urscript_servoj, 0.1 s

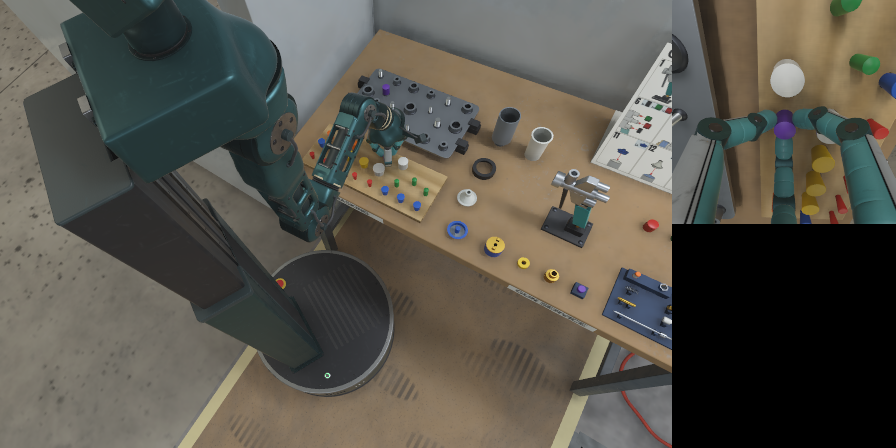R joints -30 -3 118 -19 -79 -153, 383 135 23, 0 0 -100, -100 -2 0, 19, tips 0 -17 152, 16 9 152, -15 9 153. Torso joints 680. Base. Camera 44 -425 981, 11 43 -90, 86 -49 -13
servoj([-0.5273, -0.0599, 2.0545, -0.3285, -1.3714, -2.6751])
rq_move(223)
set_thumb([0.000, -0.017, 0.152])
set_index([0.016, 0.009, 0.152])
set_middle([-0.015, 0.009, 0.153])
set_torso([0.680])
set_base([0.000, 0.000, 0.0000])

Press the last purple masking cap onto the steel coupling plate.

servoj([-0.5273, -0.0534, 2.0751, -0.3268, -1.3972, -2.6840])
rq_move(250)
set_thumb([0.000, -0.016, 0.151])
set_index([0.014, 0.008, 0.151])
set_middle([-0.012, 0.008, 0.151])
set_base([0.000, 0.000, -0.0002])
